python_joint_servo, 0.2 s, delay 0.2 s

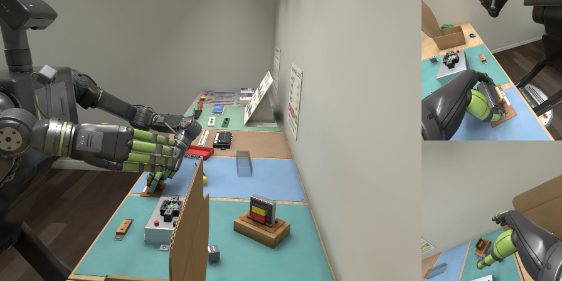R joints 14 53 22 122 -106 63 -112, 476 -307 335, 43 80 -41, 90 -42 11, 96, tips 15 -12 123, 21 106 124, 4 106 125, -13 107 122, -28 104 102. L joints 45 40 -52 93 105 -90 -40, 354 129 45, -49 -1 -87, 4 100 -4, 63, tips 21 -5 124, 24 -77 124, 5 -89 125, -10 -43 56, -22 -42 51. Torso joints 444. Base. Camera 666 -892 551, -11 94 -33, 99 11 0
right.servo_j([0.242, 0.933, 0.389, 2.133, -1.845, 1.107, -1.960])
right.gripper.move(0.096)
right.move_thumb(0.015, -0.012, 0.123)
right.move_index(0.021, 0.106, 0.124)
right.move_middle(0.004, 0.106, 0.125)
right.move_ring(-0.013, 0.107, 0.122)
right.move_little(-0.028, 0.104, 0.102)
left.servo_j([0.790, 0.693, -0.899, 1.625, 1.827, -1.576, -0.697])
left.gripper.move(0.063)
left.move_thumb(0.021, -0.005, 0.124)
left.move_index(0.024, -0.077, 0.124)
left.move_middle(0.005, -0.089, 0.125)
left.move_ring(-0.010, -0.043, 0.056)
left.move_little(-0.022, -0.042, 0.051)
torso.move(0.444)
base.move(0.000, 0.000, 0.000)

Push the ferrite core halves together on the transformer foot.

left.servo_j([0.792, 0.692, -0.900, 1.624, 1.826, -1.577, -0.695])
left.gripper.move(0.086)
left.move_thumb(0.015, 0.004, 0.125)
left.move_index(0.024, -0.097, 0.125)
left.move_middle(0.006, -0.097, 0.125)
left.move_ring(-0.010, -0.041, 0.062)
left.move_little(-0.021, -0.039, 0.058)
